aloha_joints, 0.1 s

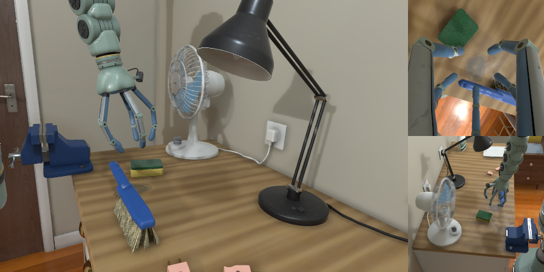R joints 2 12 6 34 -122 5 -133, 435 -57 121, 24 -12 -96, -42 -91 1, 78, tips 0 -45 191, 43 -14 191, 26 36 192, -26 36 191, -43 -14 191. Torso joints 340. Camera 251 -698 320, 52 82 -26, 85 -52 6
[0.038, 0.210, 0.100, 0.597, -2.137, 0.093, -2.329, 0.43, 0.000, -0.045, 0.191, 0.043, -0.014, 0.191, 0.026, 0.036, 0.192, -0.026, 0.036, 0.191, -0.043, -0.014, 0.191, 0.340]

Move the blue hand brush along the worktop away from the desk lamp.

[0.115, 0.204, -0.102, 0.583, -1.996, -0.012, -2.291, 0.43, 0.000, -0.045, 0.192, 0.043, -0.014, 0.192, 0.027, 0.036, 0.192, -0.026, 0.037, 0.191, -0.043, -0.013, 0.191, 0.340]
